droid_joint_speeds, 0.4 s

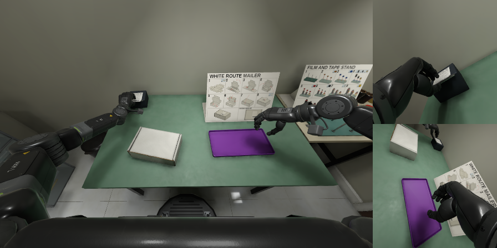R joints 52 86 -58 114 102 -52 -29, 383 -337 203, 0 0 -100, 64 77 0, 33, tips 15 23 125, 21 71 125, 4 71 125, -12 71 122, -28 74 109. L joints 58 42 -84 62 -38 -29 121, 699 345 97, 66 6 -74, -74 -7 -67, 15, tips 15 -31 124, 21 -60 125, 4 -60 126, -13 -61 121, -27 -63 109. Torso joints 360. Base. Head 0 52. Camera 70 -1 645, 62 0 -79, 0 -100 0

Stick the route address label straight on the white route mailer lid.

[0.00, 0.00, 0.00, 0.00, 0.00, 0.00, 0.00, 0.66, 0.000, 0.000, 0.000, 0.000, 0.000, 0.000, 0.000, 0.000, 0.000, 0.000, 0.000, 0.000, 0.000, 0.000, 0.000, -0.03, 0.00, 0.02, -0.01, -0.04, 0.00, 0.03, 0.99, 0.000, -0.014, 0.000, 0.000, 0.016, 0.000, 0.000, 0.018, 0.000, 0.000, 0.016, 0.000, 0.000, 0.016, 0.000, 0.000, 0.000, 0.000, 0.000, 0.00, 0.00]
